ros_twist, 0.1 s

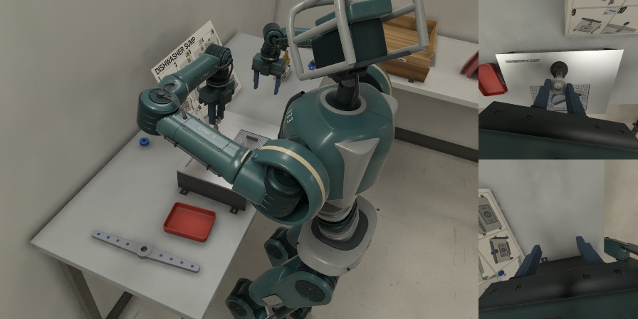R 398 -357 131, 0 0 -100, -98 -17 0, 68. L 404 -51 179, 0 1 -100, -9 -100 -1, 29. Base. Camera -138 725 913, 36 -62 -69, -84 -55 6

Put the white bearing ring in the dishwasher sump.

right_twist: {linear: {x: 0.000, y: 0.000, z: 0.000}, angular: {x: 0.00, y: 0.00, z: 0.00}}
right_gripper: {position: 0.068}
left_twist: {linear: {x: 0.000, y: 0.000, z: 0.000}, angular: {x: 0.00, y: 0.00, z: 0.00}}
left_gripper: {position: 0.000}
cmd_vel: {linear: {x: 0.000, y: 0.000}, angular: {z: 0.00}}
